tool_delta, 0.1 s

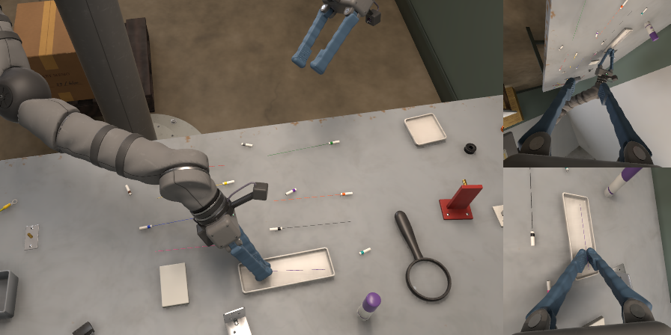R 20 900 320, 52 76 -38, 16 -53 -83, 0. L 116 726 687, -52 50 -69, 47 -51 -72, 50. Camera 926, 0 85 52, 100 0 0

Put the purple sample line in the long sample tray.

R500500500500500500515 L500500500
